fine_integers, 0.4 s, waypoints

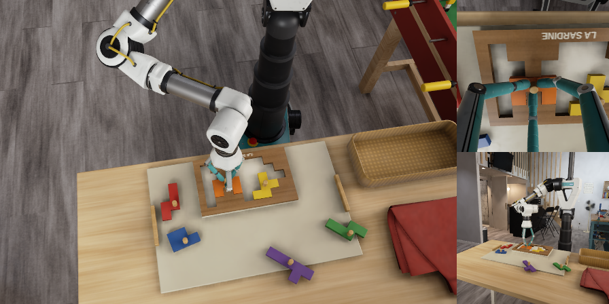R 459 -181 51, 1 2 -100, 36 93 2, 13, tips 0 -12 199, 12 7 200, -11 7 199. Base. Camera 960 -214 1199, -46 3 -89, 1 100 3
45864,-18104,5077,5720,30859,352,1275,0,-1150,19909,1171,716,19974,-1123,675,19923,0,0,0

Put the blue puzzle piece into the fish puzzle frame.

48927,-20024,7685,5177,30995,194,3140,0,-2202,19905,1912,1139,19977,-1947,1086,19914,11,18,1
